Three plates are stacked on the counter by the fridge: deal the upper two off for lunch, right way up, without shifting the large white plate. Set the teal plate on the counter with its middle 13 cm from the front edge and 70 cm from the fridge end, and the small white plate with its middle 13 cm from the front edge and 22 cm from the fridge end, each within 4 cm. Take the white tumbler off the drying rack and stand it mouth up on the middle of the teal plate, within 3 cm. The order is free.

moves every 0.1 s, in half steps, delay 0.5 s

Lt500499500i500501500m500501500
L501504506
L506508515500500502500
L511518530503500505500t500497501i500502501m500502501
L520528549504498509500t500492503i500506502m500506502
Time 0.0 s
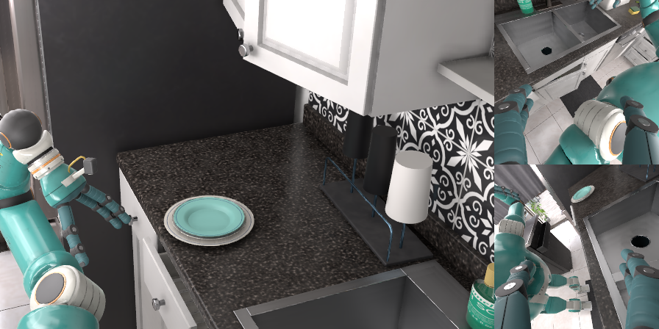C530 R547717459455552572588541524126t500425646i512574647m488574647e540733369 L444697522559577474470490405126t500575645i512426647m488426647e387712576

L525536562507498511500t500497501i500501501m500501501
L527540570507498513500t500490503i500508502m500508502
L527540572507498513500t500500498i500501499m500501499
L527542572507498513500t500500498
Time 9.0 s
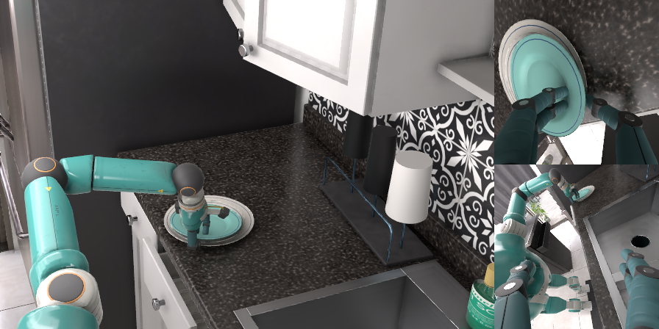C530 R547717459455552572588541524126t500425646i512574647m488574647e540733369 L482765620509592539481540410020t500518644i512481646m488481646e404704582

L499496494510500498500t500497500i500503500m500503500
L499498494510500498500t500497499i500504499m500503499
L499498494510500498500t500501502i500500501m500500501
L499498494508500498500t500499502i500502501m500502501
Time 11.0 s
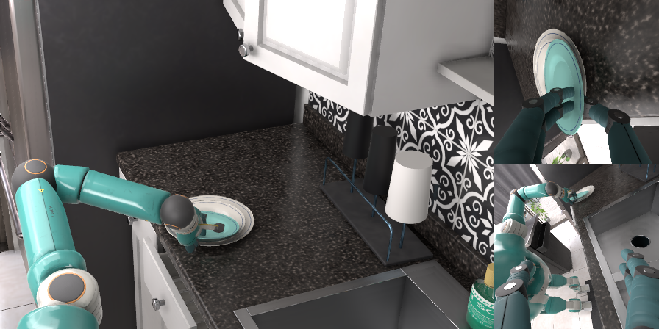C530 R547717459455552572588541524126t500425646i512574647m488574647e540733369 L481761616514573567485568429000t500506645i512491646m488491646e400704580

L502448510510502498500
L504438507508508498500
L504436501504514499500
L502446489502520500500e471510488
L502460475500528500500e464516486
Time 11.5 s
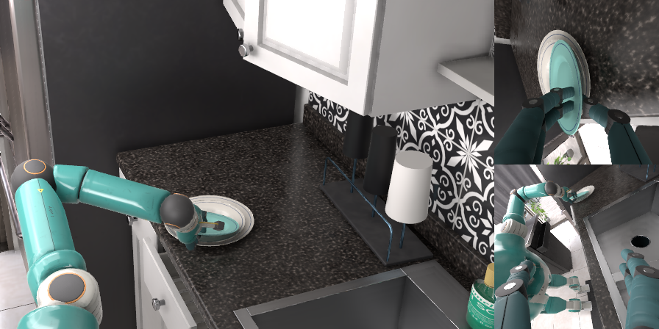C530 R547717459455552572588541524126t500425646i512574647m488574647e540733369 L481759617515571569485570430000t500506645i512491646m488491646e400704580

L504472464500534500500
L505480462500536500500
L509488461500538500500
L513492460500538500500
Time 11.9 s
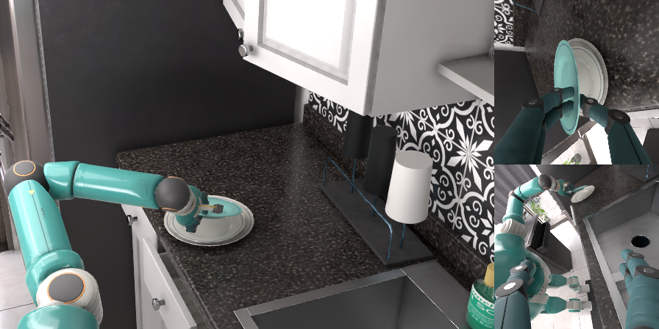C530 R547717459455552572588541524126t500425646i512574647m488574647e540733369 L482746618521568570481573435000t500506644i512491646m488491646e396704579

L514496462500538500500
L516500461500536500500t500481489i500519491m500518491e479518489
L518502461500536500500
L518506461500538500500
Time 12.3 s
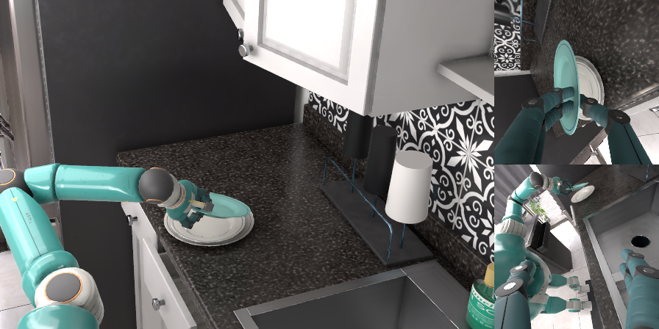C530 R547717459455552572588541524126t500425646i512574647m488574647e540733369 L484740610538568563465573442000t500506644i512491646m488491646e388707575

L520514461500538500500
L521524460500536500500
L524530464500534500500e496514501
L523536466500532500500e499512502
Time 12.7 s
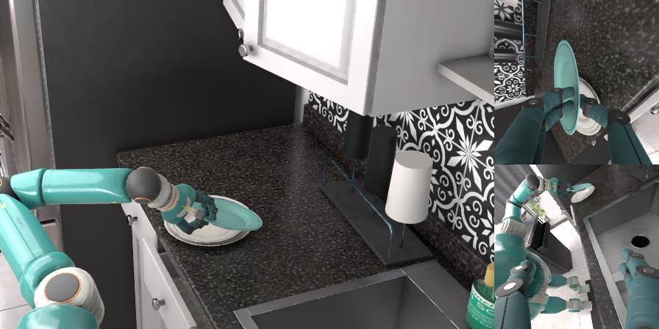C530 R547717459455552572588541524126t500425646i512574647m488574647e540733369 L487740601553568550450573453000t500506644i512491646m488491646e383709572

L516546474500524498500e498502499
L509554484500516500500e498500499
L504558491500508500500e500502500
L501558496500504500500e504490501
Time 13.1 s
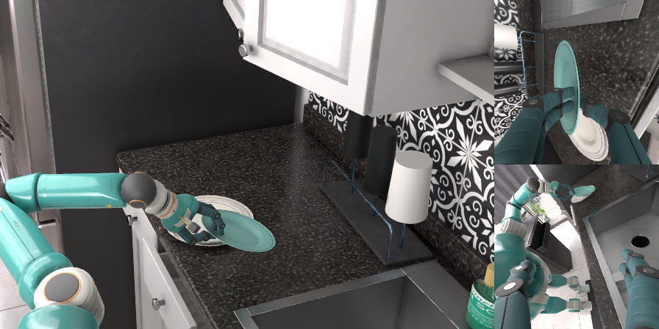C530 R547717459455552572588541524126t500425646i512574647m488574647e540733369 L492744592565568534439573469000t500506644i512491646m488491646e380711570

L499554496e504480501
L497546497500502500500
L497538497
L496528499
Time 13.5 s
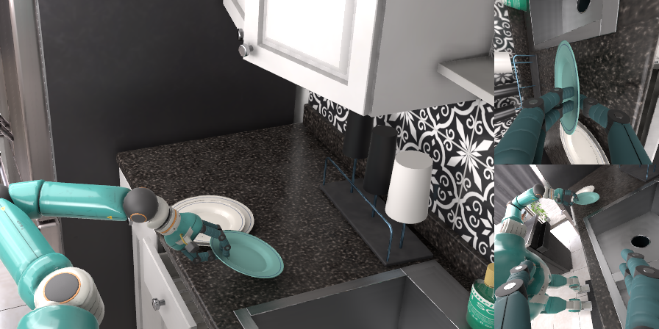C530 R547717459455552572588541524126t500425646i512574647m488574647e540733369 L495754587569568523435573479000t500506644i512491646m488491646e380712570

L496520501
L498512500
L500506500
hold
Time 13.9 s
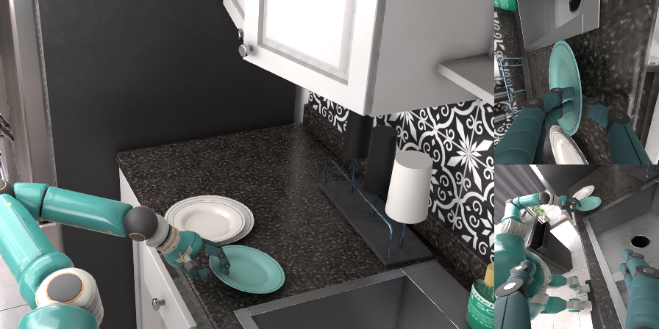C530 R547717459455552572588541524126t500425646i512574647m488574647e540733369 L495765586570568522435573480000t500506644i512491646m488491646e381710571

hold
L500500500499500504500t500490495i500510496m500509496
L502498501498500509500t500499500i500501500m500501500
L502494501495500514500t500501500i500499500m500498500
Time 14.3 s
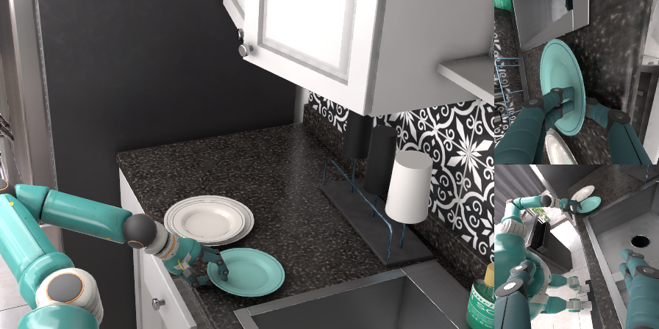C530 R547717459455552572588541524126t500425646i512574647m488574647e540733369 L495768586570568522435574480000t500506645i512491646m488491646e381710571

L502494501495500515500t500499499m500499500
L502494500495500515500t500500499i500499500m500499500
L502494500494500518500t500499499i500500499m500501500
L500494500492500520500t500510500i500491500m500491500
L498496500493500522500t500507500i500494500m500494500
